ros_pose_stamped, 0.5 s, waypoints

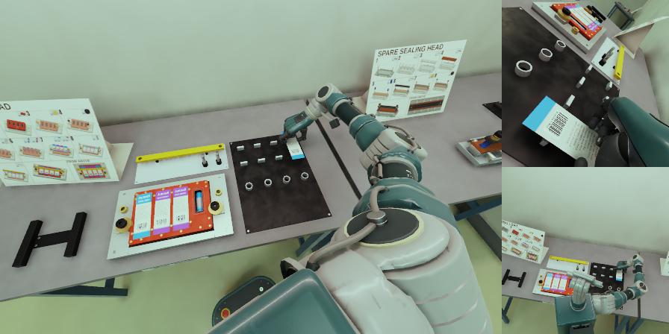R 498 -453 916, 0 2 -100, 29 96 2, 26, tips 16 19 107, 16 76 107, 6 44 67, -10 41 60, -22 40 54. Base. Head -30 56. Camera 115 -42 1542, 48 -27 -83, -50 -87 0
pose: {position: {x: 0.4979, y: -0.4535, z: 0.9163}, orientation: {x: -0.148, y: -0.989, z: -0.012, w: 0.001}}
gripper: {position: 0.0261}
thumb: {thumb_x: 0.0158, thumb_y: 0.0185, thumb_z: 0.1066}
index: {index_x: 0.0162, index_y: 0.0756, index_z: 0.1075}
middle: {middle_x: 0.0061, middle_y: 0.0437, middle_z: 0.0669}
ring: {ring_x: -0.0100, ring_y: 0.0412, ring_z: 0.0596}
little: {little_x: -0.0217, little_y: 0.0404, little_z: 0.0539}
base: {forward: 0.0000, left: 0.0000, turn_left: 0.000}
head: {pan: -0.521, tilt: 0.979}

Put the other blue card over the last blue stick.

pose: {position: {x: 0.4770, y: -0.2637, z: 0.9458}, orientation: {x: -0.148, y: -0.989, z: -0.011, w: -0.008}}
gripper: {position: 0.0223}
thumb: {thumb_x: 0.0160, thumb_y: 0.0203, thumb_z: 0.1062}
index: {index_x: 0.0161, index_y: 0.0733, index_z: 0.1067}
middle: {middle_x: 0.0060, middle_y: 0.0437, middle_z: 0.0668}
ring: {ring_x: -0.0101, ring_y: 0.0406, ring_z: 0.0601}
little: {little_x: -0.0214, little_y: 0.0404, little_z: 0.0538}
base: {forward: 0.0000, left: 0.0001, turn_left: 0.000}
head: {pan: -0.518, tilt: 0.977}
